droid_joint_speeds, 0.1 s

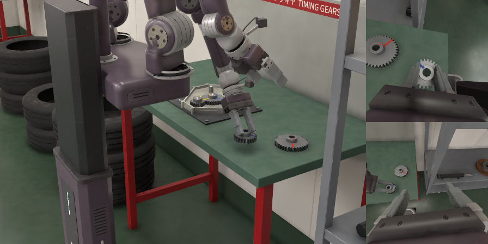R joints 63 -16 35 145 110 35 6, 278 -348 335, 67 -12 -73, 3 -98 18, 94. L joints -27 43 67 50 87 36 34, 386 -120 73, -4 -63 -77, -100 4 1, 37. Torso joints 887. Base. Camera -604 -1395 797, 46 79 -40, 86 -51 -1

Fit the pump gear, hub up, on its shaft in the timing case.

[-0.03, 0.03, 0.01, -0.03, 0.02, -0.01, 0.01, 0.00, 0.20, -0.75, 0.40, 0.39, 0.76, -0.46, 0.18, 0.72, -0.001, 0.000, 0.000, 0.00]
